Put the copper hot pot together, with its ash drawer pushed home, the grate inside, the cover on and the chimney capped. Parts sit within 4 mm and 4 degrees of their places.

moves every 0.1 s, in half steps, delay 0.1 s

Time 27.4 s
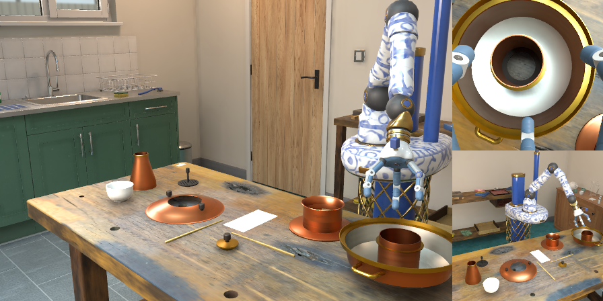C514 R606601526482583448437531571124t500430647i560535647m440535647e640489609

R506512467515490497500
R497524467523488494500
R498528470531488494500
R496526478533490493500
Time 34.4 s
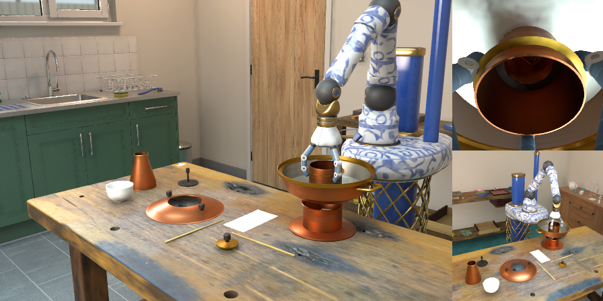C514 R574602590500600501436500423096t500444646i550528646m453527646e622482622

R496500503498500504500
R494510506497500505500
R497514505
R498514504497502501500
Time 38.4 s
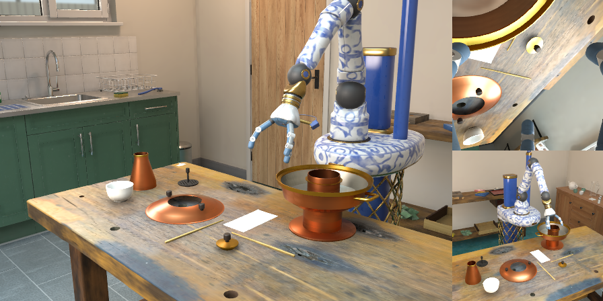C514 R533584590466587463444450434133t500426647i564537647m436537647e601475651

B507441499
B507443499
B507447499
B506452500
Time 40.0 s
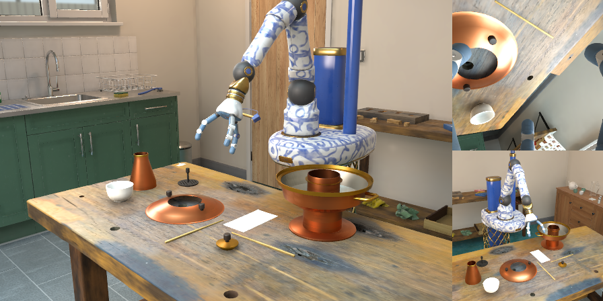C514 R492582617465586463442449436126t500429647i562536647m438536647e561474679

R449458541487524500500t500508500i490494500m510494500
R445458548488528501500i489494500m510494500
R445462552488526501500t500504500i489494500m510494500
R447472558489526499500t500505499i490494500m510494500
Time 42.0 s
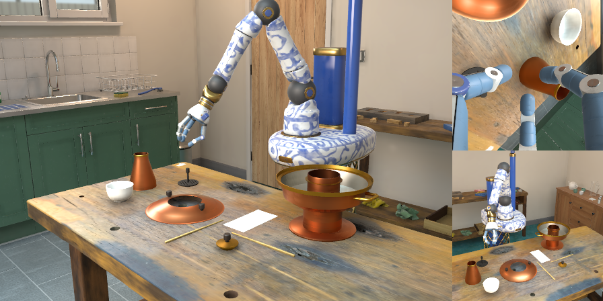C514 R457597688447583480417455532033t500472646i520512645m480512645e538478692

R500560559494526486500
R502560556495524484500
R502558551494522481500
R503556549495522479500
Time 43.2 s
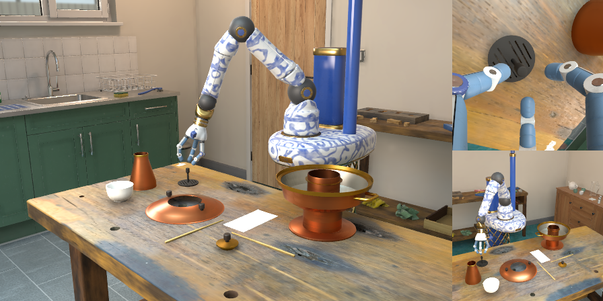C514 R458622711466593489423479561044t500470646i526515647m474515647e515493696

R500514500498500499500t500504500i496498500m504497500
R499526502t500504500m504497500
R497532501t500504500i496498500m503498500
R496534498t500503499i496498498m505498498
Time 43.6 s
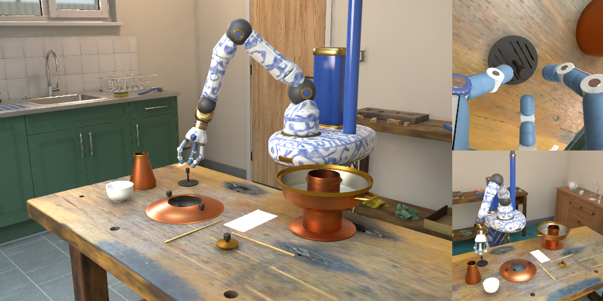C514 R458626711467594488423480561036t500474646i523513647m477513647e513496697

R495530497t500501500i498499500m502499500
R496524500t500504500i496498500m503498500
R498514499t500503501i498499501
Rt500499500i500499500m501500500
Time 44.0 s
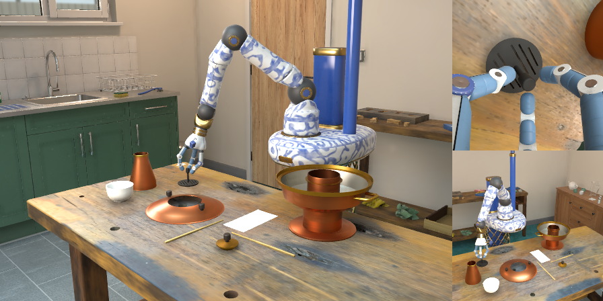C514 R457632711467594488423480561029t500477646i519511646m481511646e508501696

Rt500504499i494497498m506497498
Rt500501500i499499500m501500500
Rt500504499i496498499m504498499
Rt500502501i499499501m502499501
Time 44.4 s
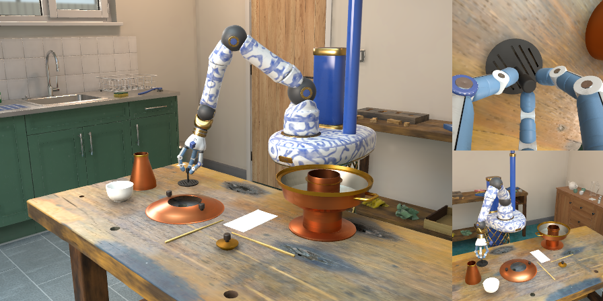C514 R457633710466593488423480561023t500480646i516510646m484510646e508501696

Rt500504501i497498501
Rt500503501m502498501
Rt500505500i496498500m504498500
Rt500501500i495497500m504497500
Ri499500500m504497500
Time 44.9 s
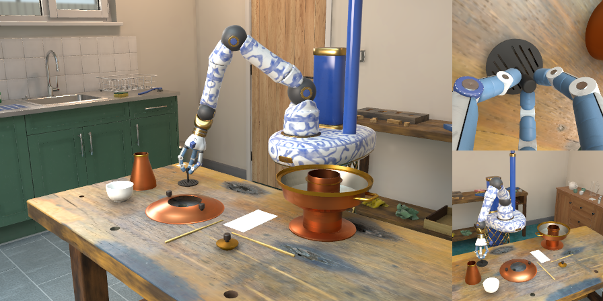C514 R457632710466593488423480561016t500483647i514508647m487508647e508501696

Rt500502499i498499499m501499499
Rt500507497i493496496m506497497
Rt500510495i489493493m509495494
Rt500509496
Ri490493494
hold
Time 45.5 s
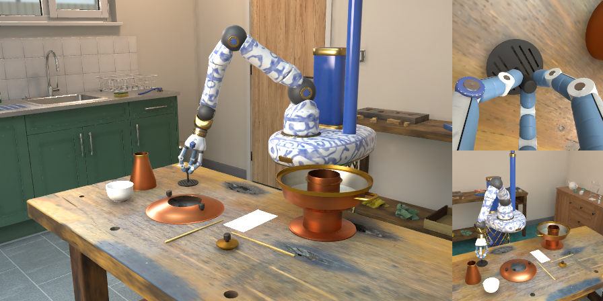C514 R457633710467593488423480561012t500485646i512507646m489506646e508501696

hold
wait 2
R500496500
hold
hold
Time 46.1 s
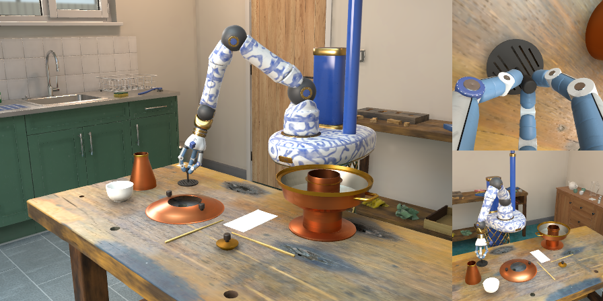C514 R457632710467593488423480561012t500485646i512507646m489507646e508501696

hold
R503480495
R507464483500494500500
R518464453503484499500
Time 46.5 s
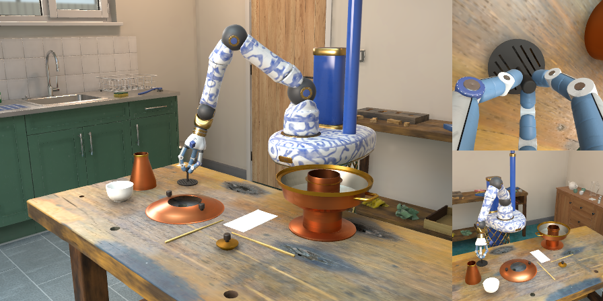C514 R457630709467593488423480561012t500485647i512507646m489506646e511498696

R529468425503474499500t500509496m509494495
R537468409503470499500t500511495i488493493m511493494
R543464407505468498500t500512495i487492493m512492493
R543460410505466498500
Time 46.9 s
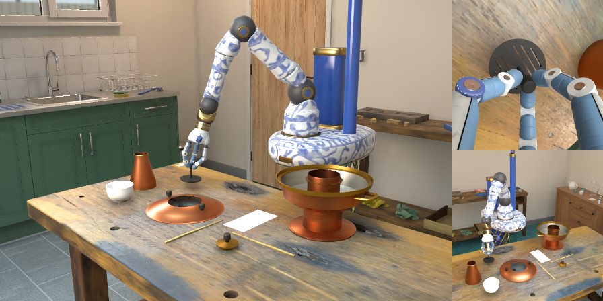C514 R464622693470594484413479544011t500485646i512507646m489506646e520490689

R543456412504466497500
R545454415504466497500
R549452417504466497500
R550450418504466497500
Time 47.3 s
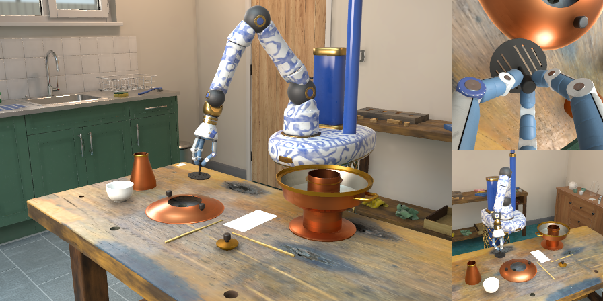C514 R473614675474595481405479522011t500485647i512507646m489506646e530484684

R549448420504468497500
R550448423504468500500
R553446426504466500500
R556446428504466497500
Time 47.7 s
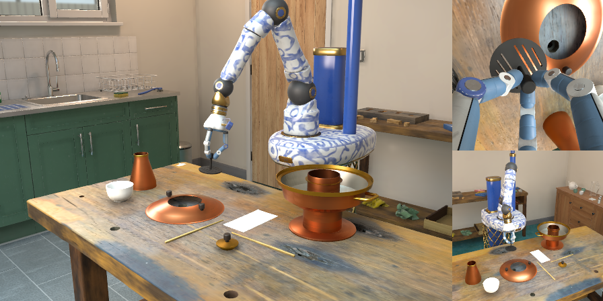C514 R487601655481596478403479493011t500485647i511507646m489506646e550476680

R556446428504466497500
R559448427505466498500
R563450429505468498500
R564450430505468498500
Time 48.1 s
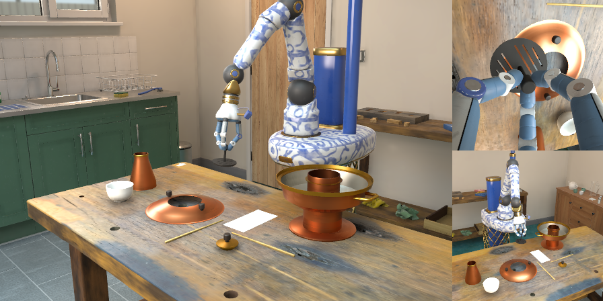C514 R499591641487597478406480471011t500485647i511507646m489506646e559474682

R568452432503466499500
R571456434503466499500
R573460435504466497500
R578464435504466497500
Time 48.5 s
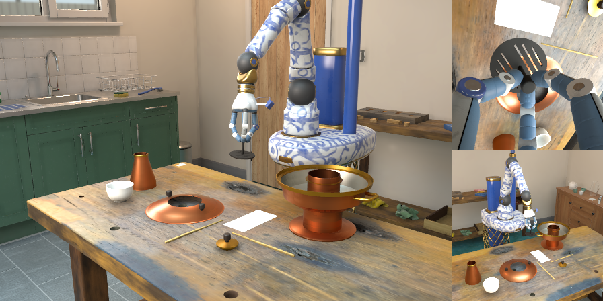C514 R517580624493597479419482445011t500485647i511507646m489506646e566472687

R579470436505466498500
R583476438505468498500
R587484438504468497500
R590492441504466497500
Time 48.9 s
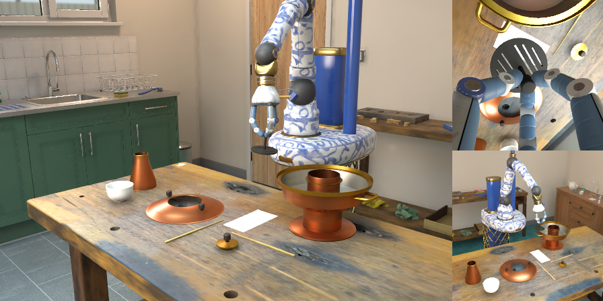C514 R533574612498598481433485427011t500485647i511507646m489506646e569472685

R591498444504466497500
R592510447504466497500t500512494i489491493e523512460
R590518450503468499500
R587526456503468499500
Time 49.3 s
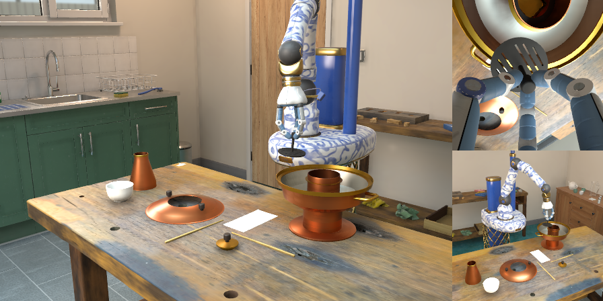C514 R554574600504599485454489412011t500485647i511507646m489506646e573474677

R579528463504472497500
R559524475502478496500
R538518484501486498500
R515506492
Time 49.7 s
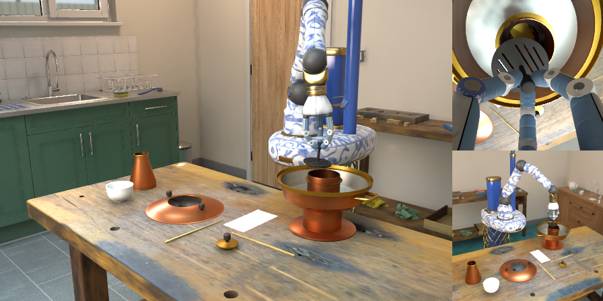C514 R572581592507599489473492404011t500485647i512506646m489506646e577478668

R504500497498498499500
R499498502
hold
hold
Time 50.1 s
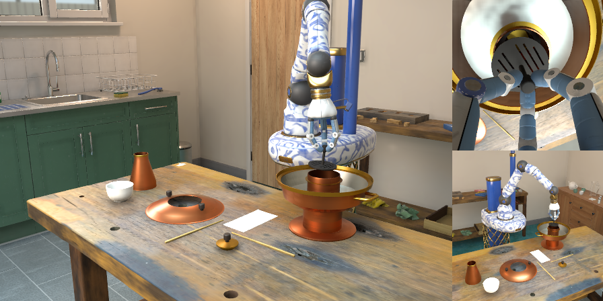C514 R574582591508599489476491403011t500485647i512506646m489506646e578478667

Ri488492493m511491493
R501500498500502500500
R502504496501504498500
R503506495502506496500
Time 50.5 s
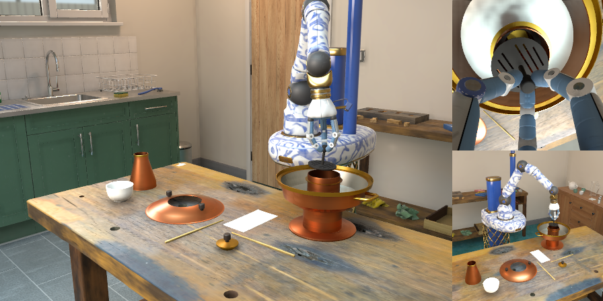C514 R574582591508599489476491403011t500485647i512506646m489506646e578478667

R503506495502506496500
R502508496501504498500
R500514500
R500522500500502500500
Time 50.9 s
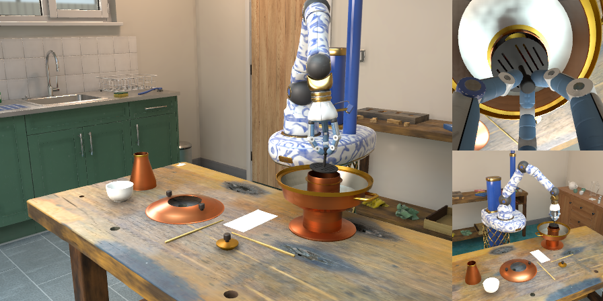C514 R575584590510599490472493404011t500485647i512506646m489506646e578480665

R500528500
R499538502
R499550502
R500554500
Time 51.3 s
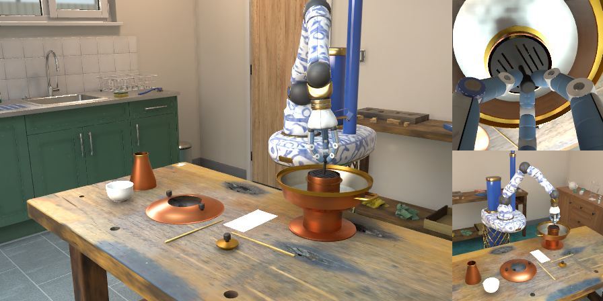C514 R575591590509599490471493405011t500485647i512506646m489506646e578482661

R502554501
R501544503
R499530502
R496518503
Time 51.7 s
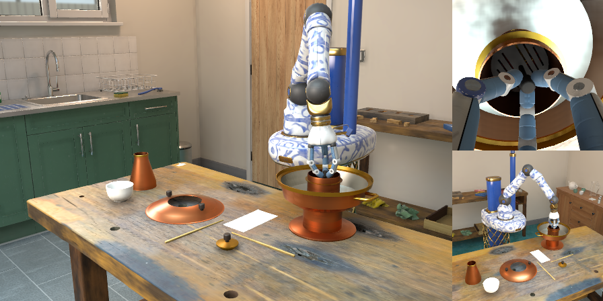C514 R575603590509599490471493405011t500485647i512506646m489506646e577486655

R492512507
R494508508
Ri489493494
R497500501
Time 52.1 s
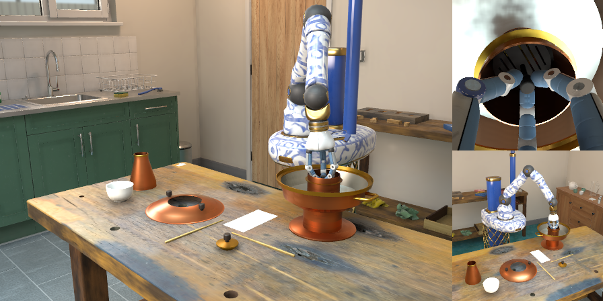C514 R574606591509599490471493405011t500485647i511506646m489506646e577487654

hold
hold
Rt500506497i495496497m505496497
Rt500499500i499500500m500499500
R498498499i501501500m499500500
